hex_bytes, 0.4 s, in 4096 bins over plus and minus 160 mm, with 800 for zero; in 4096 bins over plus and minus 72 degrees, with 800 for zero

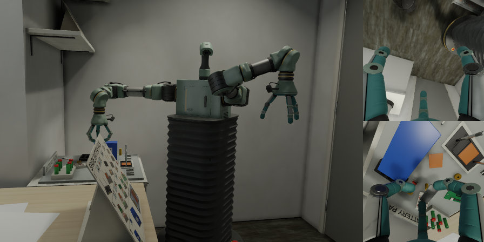R -434 338 1605, -1 100 0, 37 1 -93, 44, tips 0 -27 134, 29 13 135, -29 13 135. L 415 136 1216, 0 100 0, -87 0 49, 142, tips 0 82 147, 71 -41 147, -71 -41 147. Base. Camera 470, 0 13 99, 100 -3 0

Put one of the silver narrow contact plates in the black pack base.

C7491A82880A7FC8AECA58008008008008008008008008008007FC802800800800000800800800800800800800800800800800800
